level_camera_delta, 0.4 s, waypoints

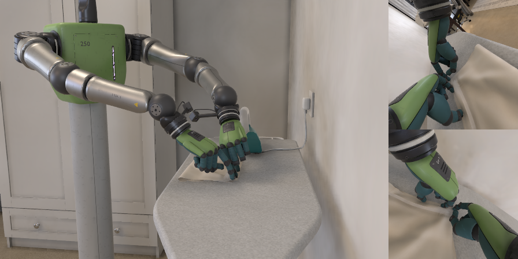R 34 327 1069, 11 99 9, 88 -6 -48, 0, tips 33 78 94, 28 110 121, 6 40 64, -10 37 59, -22 38 54. L 111 324 1119, 29 96 -7, 18 1 98, 29, tips 15 -17 125, 15 -77 125, 6 -44 74, -9 -40 66, -21 -39 59. Camera 1219, 0 18 98, 100 1 0

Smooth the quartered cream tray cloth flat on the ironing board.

R477479480500500500500t500500500i501500500m500499501r500500500l500500499 L500502501500500500499t503500500i500500500m500500500r500500499l499500500
